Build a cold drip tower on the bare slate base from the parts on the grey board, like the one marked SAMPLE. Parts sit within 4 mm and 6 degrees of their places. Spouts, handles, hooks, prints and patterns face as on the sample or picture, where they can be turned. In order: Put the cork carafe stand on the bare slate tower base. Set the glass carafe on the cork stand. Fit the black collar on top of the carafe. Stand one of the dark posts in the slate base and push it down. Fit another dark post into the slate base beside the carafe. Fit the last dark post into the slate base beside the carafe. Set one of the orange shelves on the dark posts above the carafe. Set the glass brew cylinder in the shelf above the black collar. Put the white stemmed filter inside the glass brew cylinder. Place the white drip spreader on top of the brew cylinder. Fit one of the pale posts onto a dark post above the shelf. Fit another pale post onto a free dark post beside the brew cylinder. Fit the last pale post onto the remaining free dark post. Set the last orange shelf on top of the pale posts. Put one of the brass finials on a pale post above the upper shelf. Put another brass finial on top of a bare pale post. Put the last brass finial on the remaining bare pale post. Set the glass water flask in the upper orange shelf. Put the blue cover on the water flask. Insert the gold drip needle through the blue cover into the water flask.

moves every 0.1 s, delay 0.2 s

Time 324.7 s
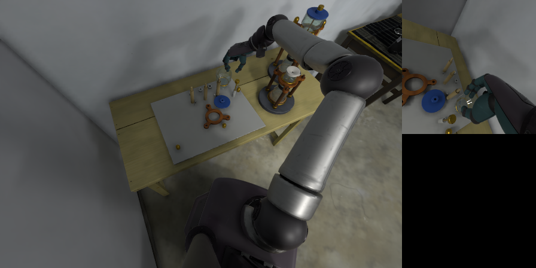C563 R533642406496600500405497532026t515526624i524567626m506567625r490540566l479539560e576568316

R486516500
R494510499
hold
hold
hold
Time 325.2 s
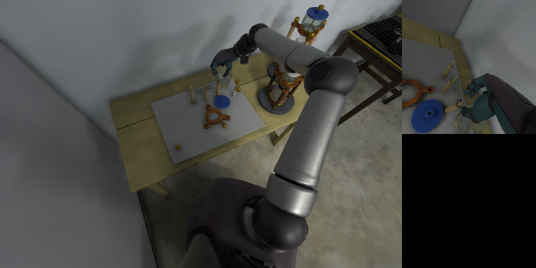C563 R522650407496600500404496528027t515526625i524568625m506568626r490540566l479539560e572573320

hold
hold
R501499499
R502499499
hold
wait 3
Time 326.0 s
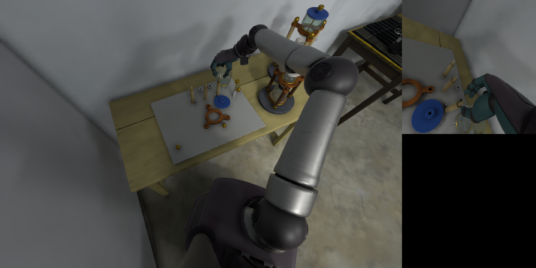C563 R522650407496600500404496528027t515526625i524568625m506568626r490540566l479539560e572573320

R500503500501499500500
R501508500
R501515500
R501520500
R500523499
R500523499t500507500i500496501m500495500
R500520499i500496501
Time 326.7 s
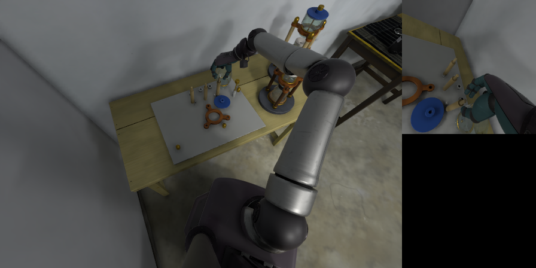C563 R523654407496600501404496527027t515526625i524568625m506568626r490540566l479539560e573575322

R501515499t500507500i500495500m500494500
R501509499t500506499i500493499m500494499
Rt500506500i500493500m500494500
Rt500501500i500499500m500497500
Rt501507498i499497499m500499499r500500499l500500499
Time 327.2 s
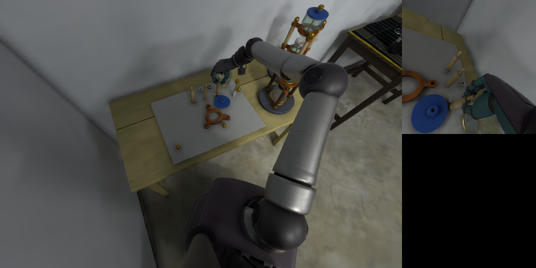C563 R522663407496600501404496527014t515533625i524563626m506561625r490540566l479539560e573579323

Rt502513495i499495497m500497497r500500497l500500497
Rl501500497
Ri499494498m500496498r500500497
Rt501510497i498493498r500500497l501501497
Rr500500497
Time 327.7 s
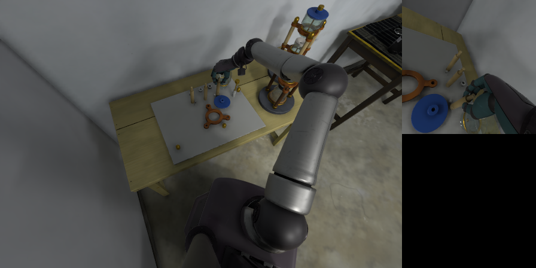C563 R522663407496600501404496527011t515535624i524562625m506560625r490540564l479539558e573579323

Rr500500497l500500498
Rr500500497l500500498
R500498499
R500492499r500501497l500501498
R500483499
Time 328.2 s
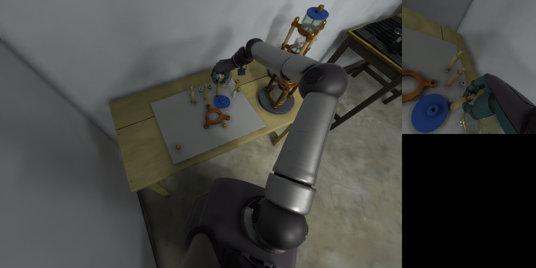C563 R522663407496600501404496527011t515535624i524563626m506560625r490540560l479540554e573579323

R500470498
R501459498r499501499l500501499
R502448498
R504442499500501500500
R515441498500503500500r500502499
